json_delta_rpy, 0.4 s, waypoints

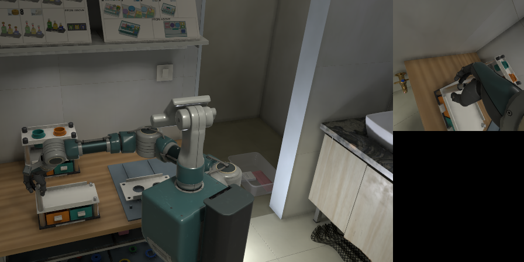R 638 186 176, -2 -3 -100, 96 28 -2, 32, tips 15 23 124, 24 70 126, 6 70 126, -10 41 63, -22 40 57. Base. Camera -563 638 1092, 61 -64 -47, -70 -71 7

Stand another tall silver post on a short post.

{"arm": {"position": {"x": -1.4, "y": -9.5, "z": 52.6}, "rotation": {"roll": 0.5, "pitch": -0.2, "yaw": 0.0}, "grip": 0.34, "thumb": {"thumb_x": 0.1, "thumb_y": 0.1, "thumb_z": 0.0}, "index": {"index_x": 0.0, "index_y": 0.1, "index_z": 0.0}, "middle": {"middle_x": 0.0, "middle_y": 0.8, "middle_z": 0.0}, "ring": {"ring_x": 0.0, "ring_y": -0.8, "ring_z": 1.1}, "little": {"little_x": 0.4, "little_y": 0.2, "little_z": 1.5}}, "base": {"forward": 0.0, "left": -0.4, "turn_left": 0.0}}
